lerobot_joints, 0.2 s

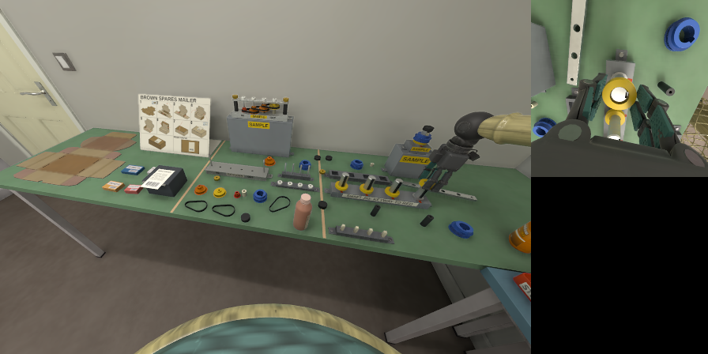R joints 166 64 -2 97 -66 -71 -60, 622 -679 988, 0 0 -100, -91 42 0, 51. Torso joints 598. Base. Camera 135 -4 1455, 76 -4 -65, -5 -100 0
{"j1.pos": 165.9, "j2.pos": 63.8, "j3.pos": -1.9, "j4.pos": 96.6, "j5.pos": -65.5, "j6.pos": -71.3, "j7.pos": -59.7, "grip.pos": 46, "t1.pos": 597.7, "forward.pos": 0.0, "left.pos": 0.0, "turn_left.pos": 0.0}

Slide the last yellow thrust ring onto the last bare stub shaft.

{"j1.pos": 165.9, "j2.pos": 63.8, "j3.pos": -1.9, "j4.pos": 96.6, "j5.pos": -65.5, "j6.pos": -71.4, "j7.pos": -59.7, "grip.pos": 41, "t1.pos": 597.7, "forward.pos": 0.1, "left.pos": 0.0, "turn_left.pos": 0.0}
